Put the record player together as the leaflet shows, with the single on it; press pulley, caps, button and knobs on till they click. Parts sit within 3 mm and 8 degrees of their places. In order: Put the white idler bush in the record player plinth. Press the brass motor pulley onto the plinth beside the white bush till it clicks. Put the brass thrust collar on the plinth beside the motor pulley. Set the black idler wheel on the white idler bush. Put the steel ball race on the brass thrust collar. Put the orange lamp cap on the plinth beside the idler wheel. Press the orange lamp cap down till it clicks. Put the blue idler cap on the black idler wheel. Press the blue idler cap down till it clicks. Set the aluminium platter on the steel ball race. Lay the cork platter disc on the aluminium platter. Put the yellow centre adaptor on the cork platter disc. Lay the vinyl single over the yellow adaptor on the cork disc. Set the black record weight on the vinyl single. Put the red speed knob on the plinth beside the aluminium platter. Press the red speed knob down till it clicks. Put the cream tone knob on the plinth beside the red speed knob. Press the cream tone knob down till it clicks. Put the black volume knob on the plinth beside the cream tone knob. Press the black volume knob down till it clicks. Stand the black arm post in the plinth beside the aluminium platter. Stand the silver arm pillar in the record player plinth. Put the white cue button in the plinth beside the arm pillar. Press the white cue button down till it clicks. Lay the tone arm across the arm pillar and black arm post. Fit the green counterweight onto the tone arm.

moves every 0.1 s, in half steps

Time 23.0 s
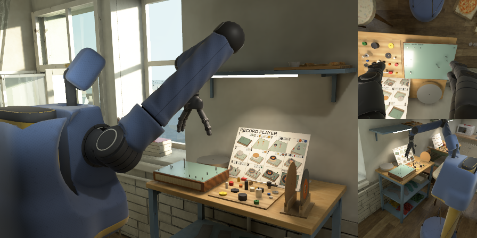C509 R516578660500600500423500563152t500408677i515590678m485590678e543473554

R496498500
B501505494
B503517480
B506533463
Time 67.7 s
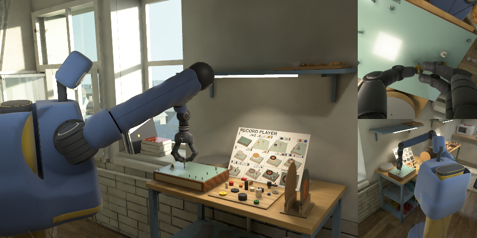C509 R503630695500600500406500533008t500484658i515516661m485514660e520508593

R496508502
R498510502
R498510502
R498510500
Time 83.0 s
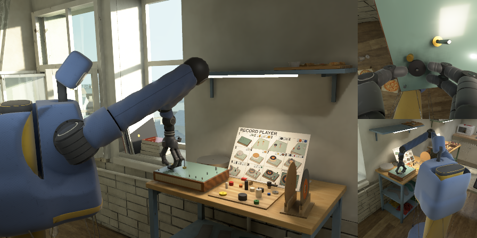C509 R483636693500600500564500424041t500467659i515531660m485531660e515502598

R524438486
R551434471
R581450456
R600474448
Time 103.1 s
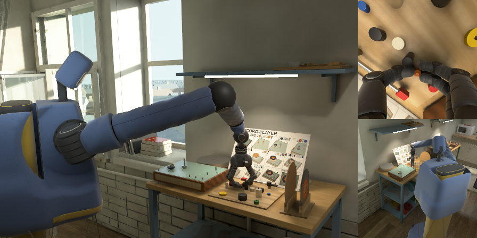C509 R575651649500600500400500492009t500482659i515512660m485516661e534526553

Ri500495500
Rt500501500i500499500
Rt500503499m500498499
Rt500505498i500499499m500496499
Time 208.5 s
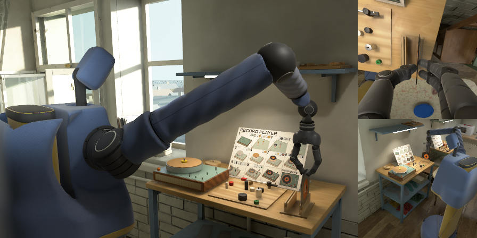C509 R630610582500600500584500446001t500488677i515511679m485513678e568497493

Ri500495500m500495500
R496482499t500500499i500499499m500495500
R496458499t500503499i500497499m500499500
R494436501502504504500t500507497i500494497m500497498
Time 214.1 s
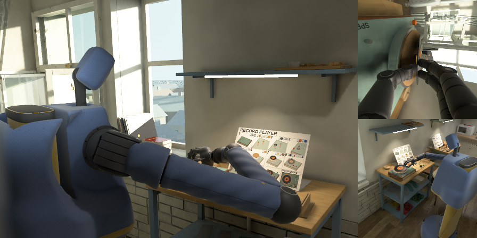C509 R514622677449529581484404524000t500490677i515509678m485510678e578612501

hold
hold
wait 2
R497496500498500499500t500508496i500493497m500493497
R499496502495500496500t500503499i500498499m500498499
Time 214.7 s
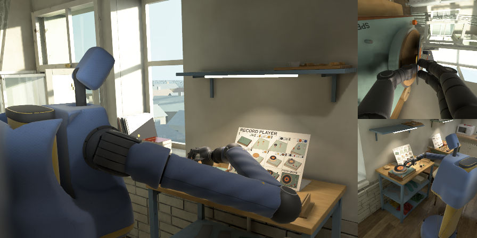C509 R514622677449530581484404525000t500490677i515509678m485510678e579612501

R497496503488500493500t500499500i500501500m500501500
R495496503480500486500t500498500i500502500m500502500
R493496505475500483500t500497500i500503500m500503500e520428545
R495496506471500482500t500497499i500504500m500504500
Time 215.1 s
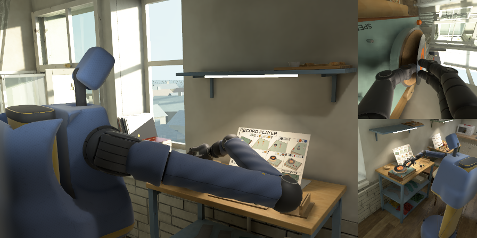C509 R514622678452543577477410536002t500487677i515511679m485512678e581602508

R496496502469500480500t500493499i500507499m500506500
R497496500469500480500m500504500
R500496497471500482500t500497500i500503500
R501496496471500482500
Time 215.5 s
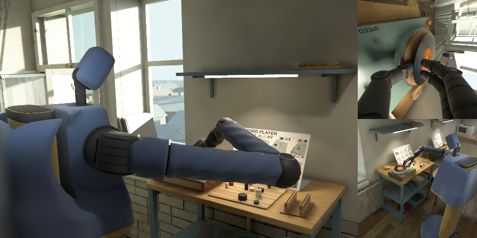C509 R514623678459563566466423553014t500481676i515517678m485517678e584587520

R501496496469500480500
R501496496469500480500
R501496496471500482500
R499496494474500484500
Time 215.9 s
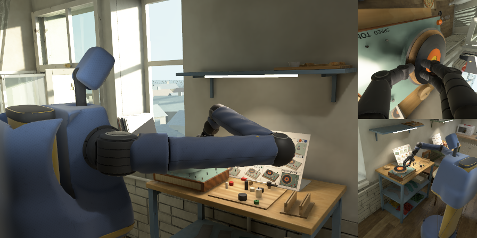C509 R515623676468580551457440568014t500481677i515517678m485517678e583572534

R500494497480500486500
R500496497486500491500
hold
hold
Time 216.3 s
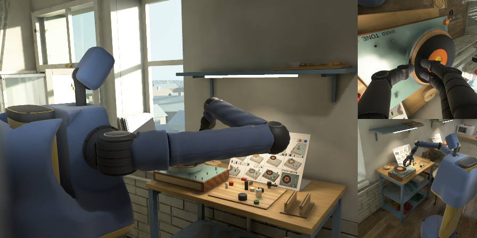C509 R516623675473587542454450573014t500481677i515517678m485517678e582564541

hold
hold
hold
hold
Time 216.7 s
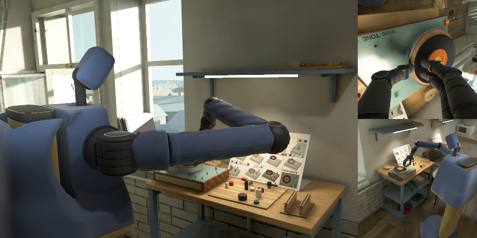C509 R516623675473587542454450573014t500481677i515517678m485517678e582564541

R494498501
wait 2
R497498500
hold
R499498502500498500500e501494496
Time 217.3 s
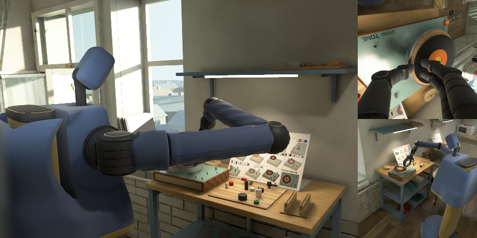C509 R516623675473587542454450573014t500481677i515517678m485517678e582564541

R504498511500486500500e499492504
R511498519500474500500e496498515
R512500523500466500500e494500523
R514498524500464500500e492492529
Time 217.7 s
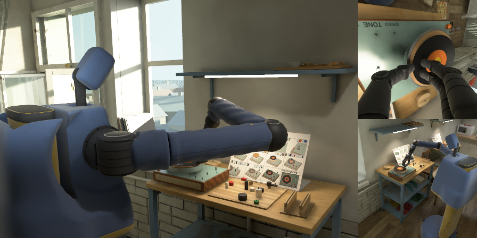C509 R518623678467586537443450565014t500481677i515517678m485517678e581563544

R513496526500464500500e491480534
R511498524498466499500e487464538
R511500524500468497500e483450540
R511498522501472498500e483458537
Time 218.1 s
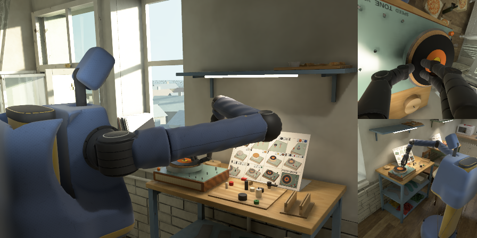C509 R521623683458587528428450548014t500481677i515517678m485517678e578555552

R506500512500482500500e491476521
R499502504e496498512
R493502502e499502504
R490500502e499504504
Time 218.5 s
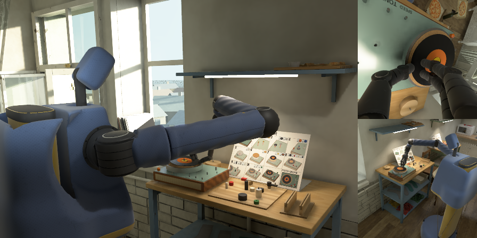C509 R521624685456586524425450542013t500482677i515517678m485517678e576552555

R490498502t500499500e499504504
R492498504e499504504
R492500504e498504506
R492500504e498504506
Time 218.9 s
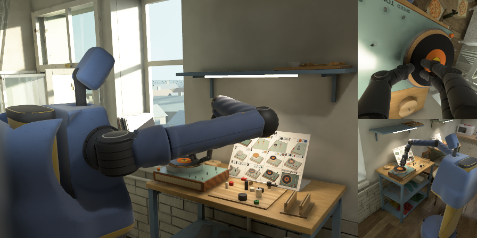C509 R520624686456587524425450542014t500481676i515517678m485517678e576552556

R493498502e499506504
hold
R500494497
R504488495
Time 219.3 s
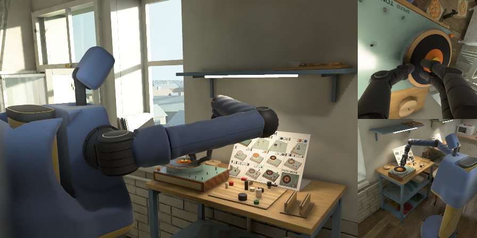C509 R520624686456587524425450543014t500481676i515517678m485517678e576552556

R505470497
R500454500
R497444500
R494446501e494454498
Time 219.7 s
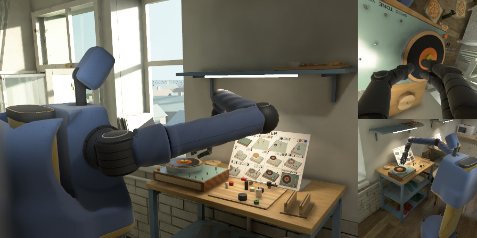C509 R521614685456586525425450542014t500481676i515517678m485517678e576548556

R497466500
hold
hold
hold
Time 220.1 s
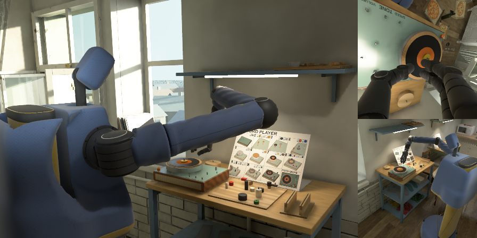C509 R521612685456587524425450543014t500481676i515517678m485517678e575543555

hold
hold
R507490482500500497500t500491500i500509500m500509500
R521484461498500496500t500485500i500515500m500515500e508482468
R539484436495500491500e506444448
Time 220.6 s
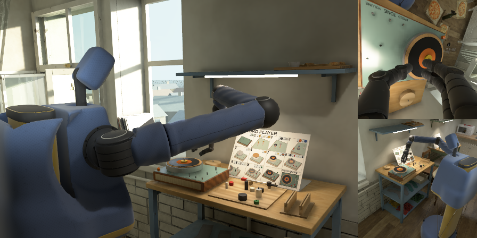C509 R523610681457587524424451543028t500474677i515524678m485524678e576541552

R548490421491500482500e501430447
R553492409488500480500e504442441
R558496403488498480500e506460438
R560498400488498483500e506466435
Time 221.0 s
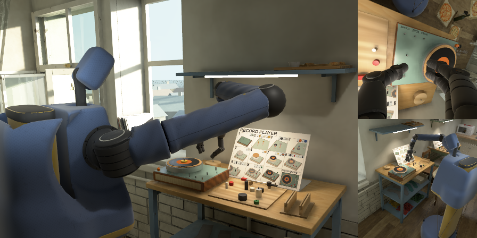C509 R535609663469593518418464545044t500466676i515532678m485532678e577529538

R561498400488500483500
R561496400487500482500
R559496401488498480500
R559496401488498480500e499474440
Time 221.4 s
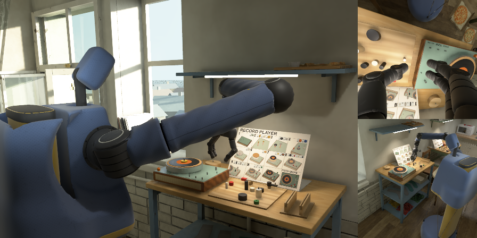C509 R549609642481597512415478547044t500466676i515532678m485532678e579523523

R559498401487500482500e498474439
R559502401487500482500e498480442
R560514404488500480500e496480445
R549542417488498483500e489468453
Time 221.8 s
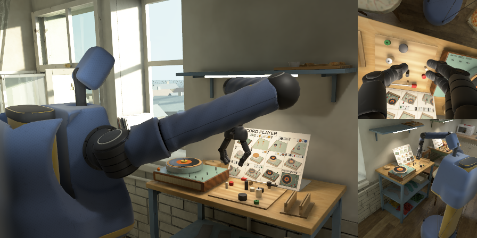C509 R561610623492600505413491548044t500466676i515532678m485532678e578518510

R538568433490498487500e484456469
R523588459e485464493
R509592482498500496500e499498504
R501578496e511526509
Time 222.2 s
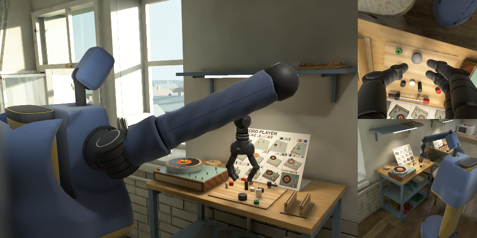C509 R569628611500600500412500548044t500466676i515532678m485532678e576512507

R498554499e512530507
R496526499
hold
hold
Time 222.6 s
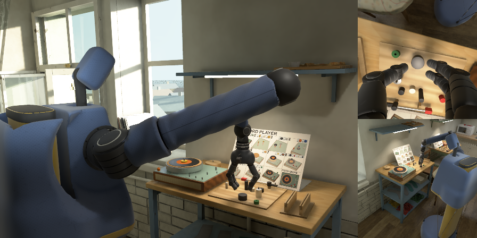C509 R569636611500600500412500548044t500466676i515532678m485532678e577516508

hold
R499498502
hold
R499498502
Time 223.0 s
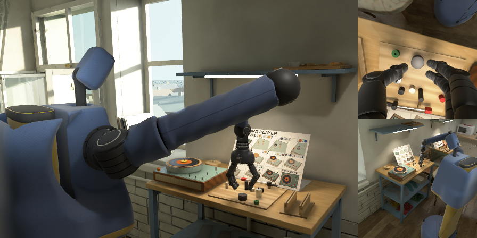C509 R569636611500600500412500548044t500466676i515532678m485532678e577516508

R499496502
hold
hold
hold
R498512499
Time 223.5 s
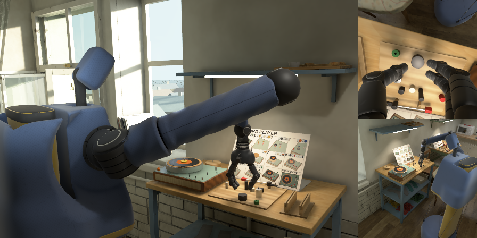C509 R569636611500600500412500548044t500466676i515532678m485532678e577516508

R498528499
R498540499
R497542500
R497534500
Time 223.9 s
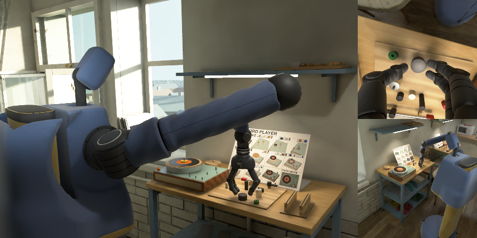C509 R570644611500600500412500548044t500466676i515532678m485532678e579521509

R497524500
R497510500
hold
hold
hold
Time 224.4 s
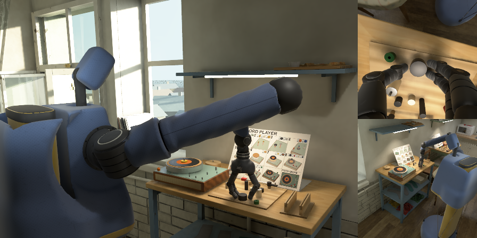C509 R570647611500600500412500548044t500466676i515532678m485532678e579523510

hold
hold
R496496499
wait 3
Rt500505500i500494499m500496500
hold
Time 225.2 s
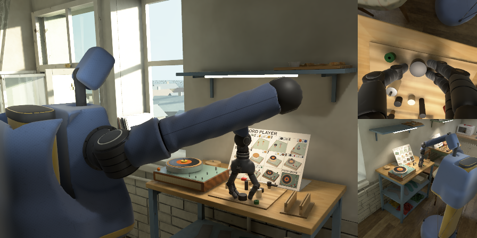C509 R569647611500600500412500548044t500466676i515532678m485532678e579523509

Ri500495500m500496500
Rt500505500i500501500m500496500
Rt500499500i500501500m500496500
Rt500499500m500496500
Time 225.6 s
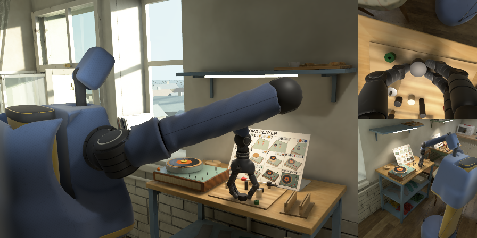C509 R569647611500600500412500548035t500471677i515529678m485528678e579523509

Rt500505498i500495499m500497499
Rt500511497i500492498m500495498
R497484500t500509498i500494499m500497499e497492500
R497460500t500508498i500494499m500496499e492476494
